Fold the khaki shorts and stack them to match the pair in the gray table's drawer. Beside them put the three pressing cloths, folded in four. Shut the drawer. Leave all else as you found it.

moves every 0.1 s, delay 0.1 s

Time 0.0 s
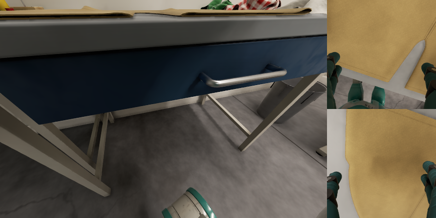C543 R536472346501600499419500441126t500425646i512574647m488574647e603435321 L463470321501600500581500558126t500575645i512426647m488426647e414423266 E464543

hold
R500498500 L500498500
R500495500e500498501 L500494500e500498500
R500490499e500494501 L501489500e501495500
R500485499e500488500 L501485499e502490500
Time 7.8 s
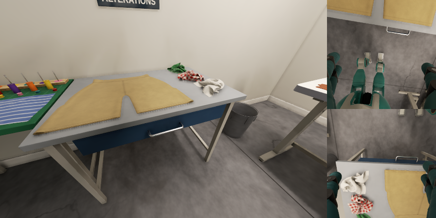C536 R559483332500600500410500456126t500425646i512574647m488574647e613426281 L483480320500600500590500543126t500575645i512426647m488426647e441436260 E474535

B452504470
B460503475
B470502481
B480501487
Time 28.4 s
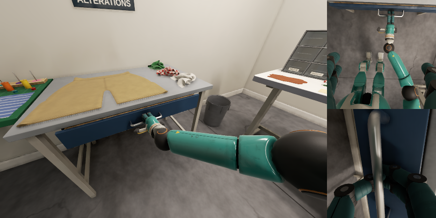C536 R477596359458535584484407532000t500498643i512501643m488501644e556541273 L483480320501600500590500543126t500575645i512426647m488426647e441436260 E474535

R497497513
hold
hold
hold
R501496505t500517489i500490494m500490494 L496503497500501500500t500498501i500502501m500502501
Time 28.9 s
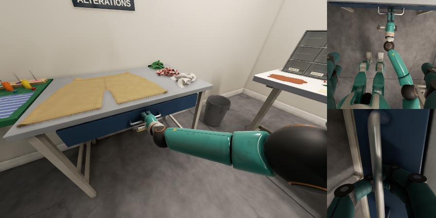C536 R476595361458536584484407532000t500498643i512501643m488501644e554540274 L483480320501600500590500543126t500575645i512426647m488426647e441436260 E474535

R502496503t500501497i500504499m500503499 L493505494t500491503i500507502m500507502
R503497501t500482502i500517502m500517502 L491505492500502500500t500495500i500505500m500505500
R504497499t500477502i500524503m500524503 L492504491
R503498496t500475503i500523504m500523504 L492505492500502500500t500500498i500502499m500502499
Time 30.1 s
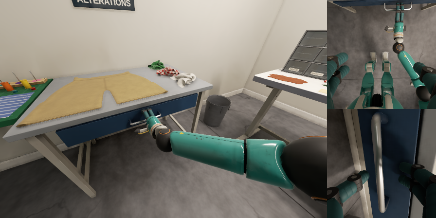C536 R480593354459535584484406531051t500470646i512538647m488537647e563544268 L473486310500600500593500536102t500559646i512440647m488440647e423439254 E474535

R510491481 L492504492500502500500t500497500i500508500m500508500
R509490481500499499500i500495499e522502493 L492504492500502500500t500494500i500504500m500504500
R508488483499498498500m500498500 L492504492t500493500i500507500m500507500
R506483488499497496500 L492504492500502500500
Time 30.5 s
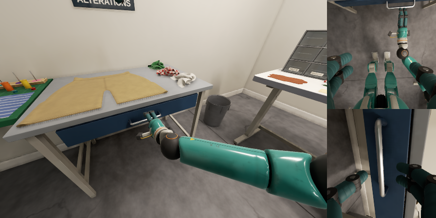C536 R484589346458536583483407532045t500469646i512531647m488531647e573545265 L469488307500600500594500534090t500553646i512446647m488446647e418440252 E474535

R504479491498495494500 L492504492t500494500
R502477494497493493500 L492504492500502500500t500495500i500505500m500505500
R501475496497493492500 L492505492t500494500
R500474496497493491500 L492505492499502500500i500505500m500505500
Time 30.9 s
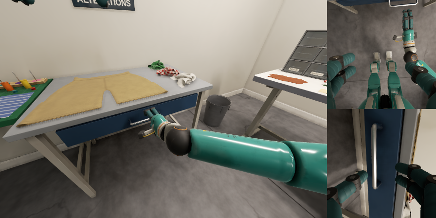C536 R486580342455543578472410533044t500469646i512530646m488530647e581540271 L466490303500600500595500531078t500546646i512452647m488452647e413441249 E474535

R500474496497492491500e513480528 L492504492i500505500m500505500
R501475496496492492500e512478528 L492504492500502500500t500495500i500505500m500505500
R501475496496493492500e509478526 L492504492500502500500t500497500i500508500m500508500
R500475496497493491500 L491505492500502500500t500496500i500505500m500505500
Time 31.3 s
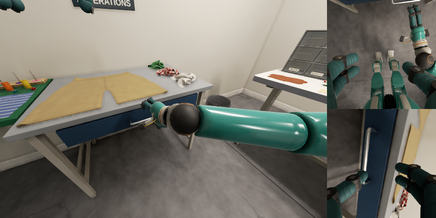C536 R486570339453553571456417534044t500469646i512530646m488530647e586532282 L462492300500600500596500529067t500541646i512457647m488457647e409442246 E474535

R500475496497492491500 L492505492500502500500t500495500i500505500m500505500
R501475496496492491500 L492504492500502500500i500505500m500505500
R501474496496493491500 L492504492t500495500i500505500m500505500
R500475497496493491500 L491505492500501500500t500495500i500505500m500505500
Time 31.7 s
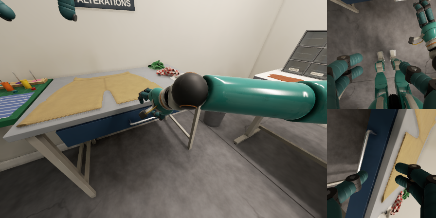C536 R486559337454563562441425531044t500469646i512530646m488530647e587522292 L458494296500600500597500526056t500536646i512463647m488463647e404443243 E474535

R499476498496492491500 L492505492500502500500t500495500i500505500m500505500
R497477501497492492500 L492504492500502500500t500495499
R495478503497493492500 L492504492500502500500t500488497i500509498m500509498
R494479505496493491500 L491505492500502500500t500500499i500502500m500502500
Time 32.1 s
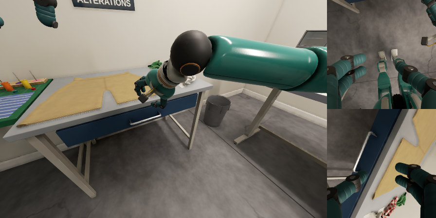C536 R486549337456572554429435527044t500469646i512530646m488530647e585512301 L455496293501600500597500524045t500530645i512469647m488469647e400445240 E474535

R493479506496493491500 L492505492500502500500t500503500
R493480506497493491500 L492505492
R493480505497493492500 L492504492500502500500
R493480505497493492500 L492504492t500501501
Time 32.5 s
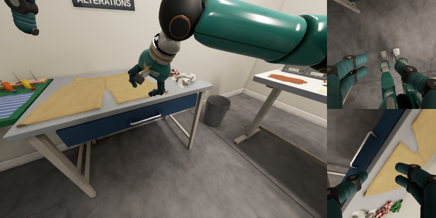C536 R483540339460580546418447522044t500469646i512530646m488530647e579503308 L451499289500600500598500521043t500531645i512471647m488471647e397446236 E474535

R493480506497493491500 L492505492500502500500
R493480506496493491500 L492505492
R493480506496492492500 L492504492499502500500
R493480506497492492500 L492504492
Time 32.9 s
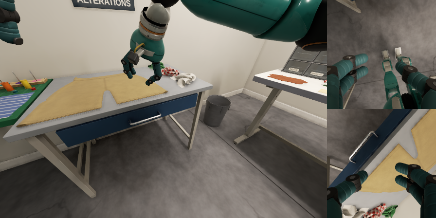C536 R480532341467587537410459515044t500469646i512530646m488530647e571494313 L448501286501600500598499518044t500531646i512470647m488470647e394447233 E474535

R493480505497493491500 L492505492500502500500
R493480505497493491500 L492505492
R493481505497493492500 L491505492500502500500
R493481506497493492500 L492505492
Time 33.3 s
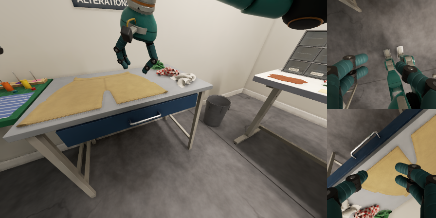C536 R477523343475592530404472506044t500469646i512530646m488530647e563486316 L444503282501600500599499516044t500531646i512470647m488470647e390448229 E474535

R493480506496493491500 L492504492500502500500
R493480506496493491500 L492504492
R493480505497493491500 L491505492500502500500
R493481505497493492500 L492505492
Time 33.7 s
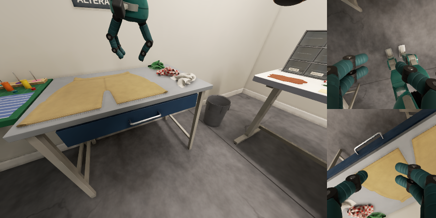C536 R474515346484596522401485496044t500469646i512530646m488530647e552477317 L440505279500600500599500513044t500531646i512470647m488470647e387449224 E474535

R493482505497493492500 L493504493500502500500
R496489503 L496502496
R499496501 L498501498
R501500501500500500500
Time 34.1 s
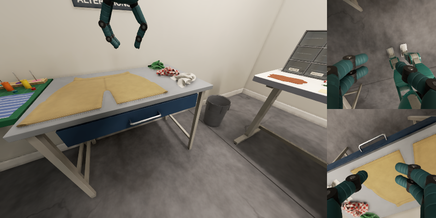C536 R472509347491598518401493489044t500469646i512530646m488530647e546472316 L438506276501600500599499511044t500531646i512470647m488470647e386450222 E474535

hold
hold
hold
B505500502
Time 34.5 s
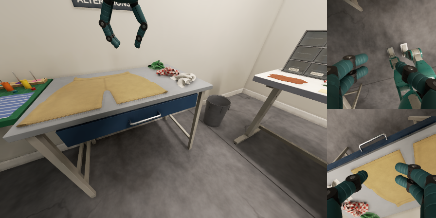C536 R472508347491598518401493489044t500469646i512530646m488530647e546471316 L438506276501600500599499511044t500531646i512470647m488470647e386450222 E474535

B514499507
B524498512
B533498516
L499501503 B541497520
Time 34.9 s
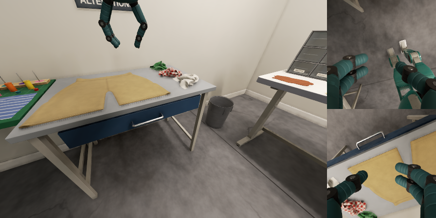C536 R472508347491598518401493489044t500469646i512530646m488530647e544472319 L438506276500600500599500511044t500531646i512470647m488470647e385450223 E474535

B549497524
B555497527
B561497529
B564497531
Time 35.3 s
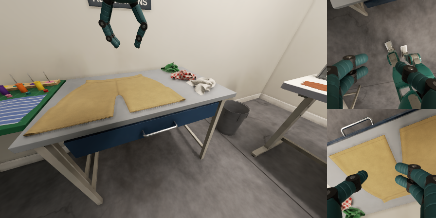C536 R472508347491598518401493489044t500469646i512530646m488530647e543472320 L438506276500600500599500511044t500531646i512470647m488470647e384450224 E474535

B567497533
B568496533
B568496533
B566497533
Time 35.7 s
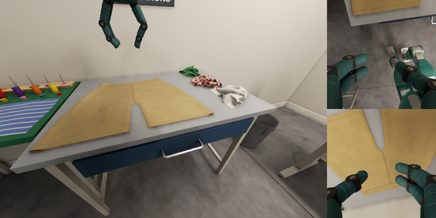C536 R472508347491598518401493489044t500469646i512530646m488530647e543472320 L438506276500600500599500511044t500531646i512470647m488470647e384450224 E474535

R500500499 B563497531
B558497529
B552497526
B546497522
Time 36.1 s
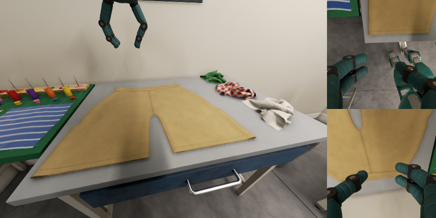C536 R472509347491598518401493489044t500469646i512530646m488530647e544471318 L438506276501600500599499511044t500531646i512470647m488470647e385450223 E474535

B538498518
B530498515
B520499510
B510499505
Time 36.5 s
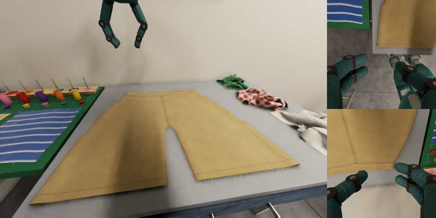C536 R472509347491598518401493489044t500469646i512530646m488530647e546471316 L438506276501600500599499511044t500531646i512470647m488470647e386450222 E474535

hold
hold
hold
hold
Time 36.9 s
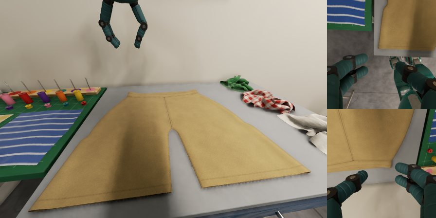C536 R472508347491598518401493489044t500469646i512530646m488530647e546472316 L438506276500600500599500511044t500531646i512470647m488470647e386450222 E474535

hold
R500504500 L500503500e499506502
R500513500499500499500e498517505 L500511500499500499500e495520507
R500524501498500499500e497532511 L500521501498500499500e491534513
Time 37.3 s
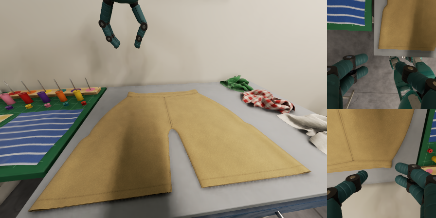C536 R472509347491598518401493489044t500469646i512530646m488530647e546474317 L438507276501600500599499511044t500531646i512470647m488470647e385453223 E474535

R499530501498500499500e498541514 L500527501e489542515
R500527501e499539514 L500526501500500500500e490543513
R500522499e499535512 L500523500e492540512
R500517499e498532510 L501519499e494536511
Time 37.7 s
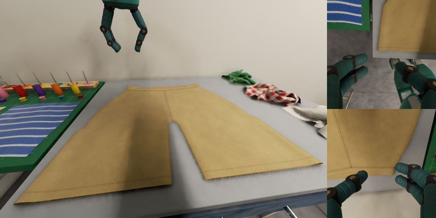C536 R472511348493599515401494489044t500469646i512530646m488530647e545480323 L437507277502600498599498511044t500531646i512470647m488470647e380460229 E474535

R500515500e498529509 L501517499e495532510
R500516500e498527508 L500518500e496531509
R500518500501500500500e498528507 L500518500e497531509
R500517500e498527506 L500518500501500501500e498532508
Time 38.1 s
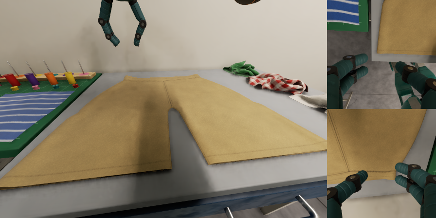C536 R471507349492598516401494489044t500469646i512530646m488530647e543480328 L437503278502600498599498511044t500531646i512470647m488470647e378462235 E474535

R500516500501500501500e498526505 L500517500e498531508
R500513500e497524504 L500516500e499529508
R500511500e496521504 L501512500501500500500e500527508
Re496514503 L500506500e501521507
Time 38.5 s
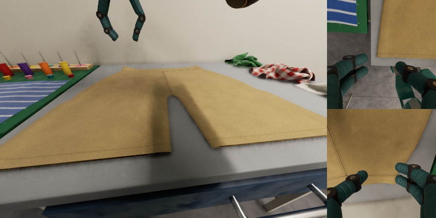C536 R471503350491598517401493489044t500469646i512530646m488530647e541480331 L436500280501600499599499511044t500531646i512470647m488470647e377465239 E474535

R500500500501500500500 L500501500e501510504
R500498500
hold
hold
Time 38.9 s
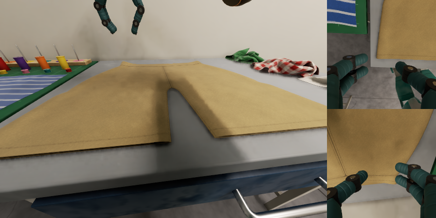C536 R471499351491598518401493489044t500469646i512530646m488530647e540478332 L436497280501600500599499511044t500531646i512470647m488470647e377464241 E474535

hold
E503493
E512474
E520455
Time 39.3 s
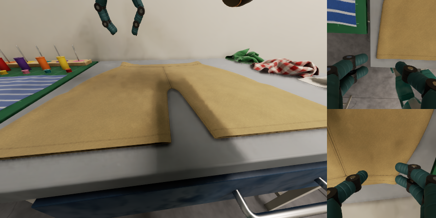C535 R471500351491598518401493490044t500469646i512530646m488530647e541479332 L437498280501600500599499510044t500531646i512470647m488470647e377464241 E475535

E523448
E517462
hold
hold
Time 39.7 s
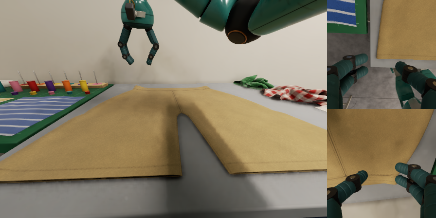C524 R482505352493598519400493498044t500469646i512530646m488530647e550483327 L441502285501600500600499502044t500531646i512470647m488470647e378469251 E479524

hold
hold
hold
hold
R493511515499500499500e498491502 L500513497e497497494
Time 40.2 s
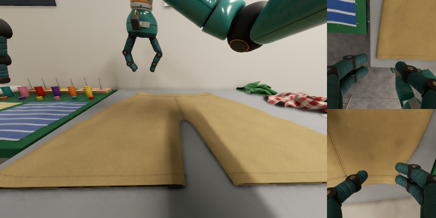C523 R483505352493598519400493499044t500469646i512530646m488530647e550483327 L442503285501600500600499501044t500531646i512470647m488470647e379469252 E480523

R486522530498500498500e494481503 L500525494500500501500e493493490
R484527537498500498500e488478502 L500530493e493496490
R484526538499500498500e479486499 L500530493e495505492
R484526537499499498500 L500530492
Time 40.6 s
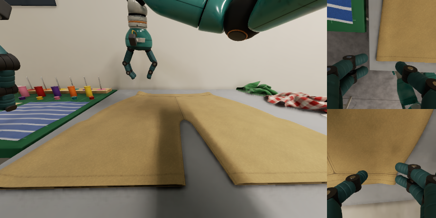C523 R476515367497599516400497499044t500469646i512530646m488530647e544476327 L442515283500600500600500501044t500531646i512470647m488470647e376468248 E480523

R484526535 L500529492500499500500
R486523531500500499500 L501526494
R488520526500500499500 L501523495
R491519519500500499500 L500519496
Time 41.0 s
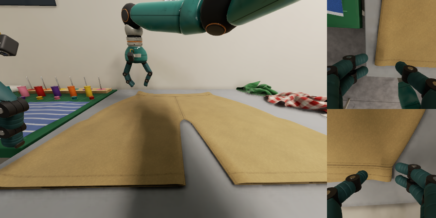C523 R471525380499599514400499498044t500469646i512530646m488530647e528474323 L442526280500600500600500502044t500531646i512470647m488470647e375474246 E480523

R494518513500500499500 L500517497
R496516508 L500515498
R498514503 L500513499
R499513501 L500512500
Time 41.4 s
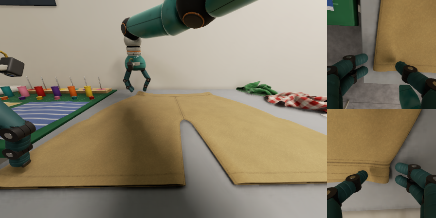C523 R469532384499599514400500498044t500469646i512530646m488530647e518473319 L442533279500600500600500502044t500531646i512470647m488470647e375478245 E480523

R500513500 L500511500
R500510500 L500508500
R500505500 L500504500
hold
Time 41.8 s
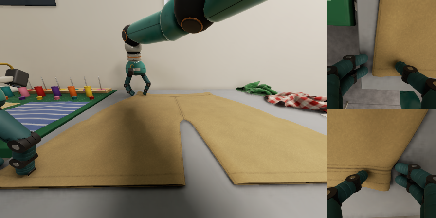C523 R469536384499599514400500498044t500469646i512530646m488530647e517475318 L442536279500600500600500502044t500531645i512470647m488470647e375480244 E480523

hold
R499502500500500498500 L499503500500500499500
R500503500500500497500e470488483 L499503500500500498500
R500501499e476490487 L499503500500500498500
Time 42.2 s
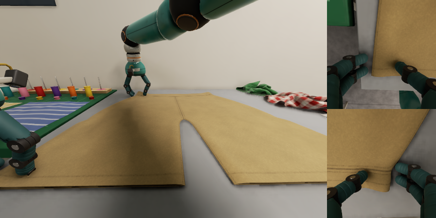C523 R469536384501599514400502498044t500469646i512530646m488530647e511472315 L442536279502600500600498502043t500531645i512471647m488471647e374480243 E480523

R501501499500500499500 L499504500500500498500
hold
hold
Lm500498501
Rt500503499i500499500m500498499e505503503 Lt500497499i500501500m500501500
